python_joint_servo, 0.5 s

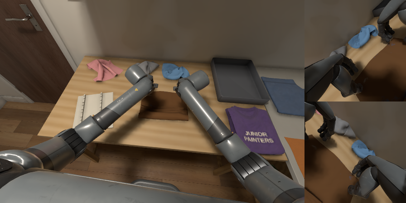R joints 25 15 -33 84 11 -66 27, 626 -85 32, -5 -1 -100, 98 21 -5, 36, tips 17 21 123, 26 73 124, 6 73 125, -15 73 121. L joints 24 20 -34 88 13 -67 34, 621 104 37, -5 -1 -100, -99 14 5, 35, tips 17 -21 123, 26 -73 125, 6 -73 125, -15 -73 121. Torso joints 666. Base. Head 8 55. Camera 121 10 650, 57 8 -82, 14 -99 0
right.servo_j([0.439, 0.258, -0.572, 1.474, 0.192, -1.154, 0.479])
right.gripper.move(0.036)
right.move_thumb(0.017, 0.021, 0.123)
right.move_index(0.026, 0.073, 0.124)
right.move_middle(0.006, 0.073, 0.125)
right.move_ring(-0.015, 0.073, 0.121)
left.servo_j([0.424, 0.342, -0.601, 1.538, 0.220, -1.164, 0.593])
left.gripper.move(0.035)
left.move_thumb(0.017, -0.021, 0.123)
left.move_index(0.026, -0.073, 0.125)
left.move_middle(0.006, -0.073, 0.125)
left.move_ring(-0.015, -0.073, 0.121)
torso.move(0.666)
base.move(0.000, 0.000, 0.000)
head.move(0.139, 0.961)

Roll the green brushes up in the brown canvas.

right.servo_j([0.445, 0.252, -0.589, 1.442, 0.190, -1.108, 0.460])
right.gripper.move(0.035)
right.move_index(0.026, 0.072, 0.124)
right.move_middle(0.006, 0.072, 0.125)
left.servo_j([0.391, 0.343, -0.606, 1.546, 0.172, -1.155, 0.630])
left.gripper.move(0.036)
left.move_thumb(0.017, -0.020, 0.123)
